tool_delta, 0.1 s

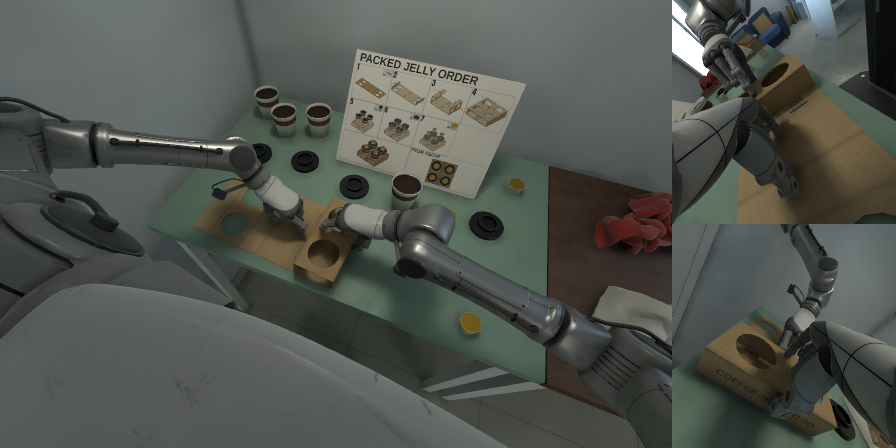R 8 614 355, -35 92 17, -83 -39 39, 49, tips 11 7 134, 16 96 135, 7 47 80, -11 44 71. L -129 661 418, 1 100 0, -91 1 42, 29, tips 15 -20 122, 16 -83 123, 7 -47 81, -11 -43 71. Base. Head 28 57. Camera 667, 0 84 54, 100 0 0

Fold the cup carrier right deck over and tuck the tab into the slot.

R499500499500500500485t501504500i500498500m500500500r500500500 L501500508499500500503t500500501i499493503m500500499r500500499 B500500500
